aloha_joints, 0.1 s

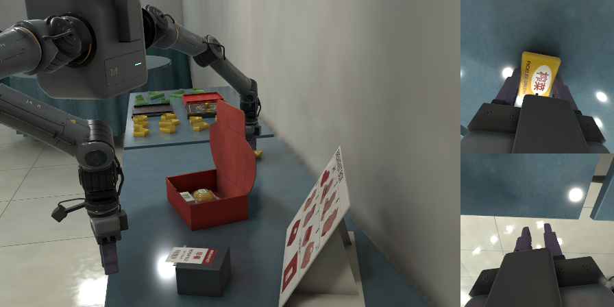R joints 26 91 -67 131 -56 -25 82, 221 -400 921, 0 0 -100, 65 -76 0, 26. L joints 34 72 -98 35 -32 34 73, 196 795 802, 0 0 -100, -1 -100 0, 59. Torso joints 530. Base. Camera 804 -1285 1479, -30 90 -30, 95 31 -4
[0.588, 1.258, -1.717, 0.615, -0.550, 0.596, 1.277, 0.63, 0.448, 1.588, -1.168, 2.285, -0.976, -0.436, 1.435, 0.28, 0.530, 0.000, 0.000, 0.000]

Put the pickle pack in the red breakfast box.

[0.578, 1.242, -1.710, 0.593, -0.550, 0.602, 1.274, 0.60, 0.443, 1.581, -1.175, 2.275, -0.965, -0.443, 1.426, 0.28, 0.553, 0.000, 0.000, 0.000]
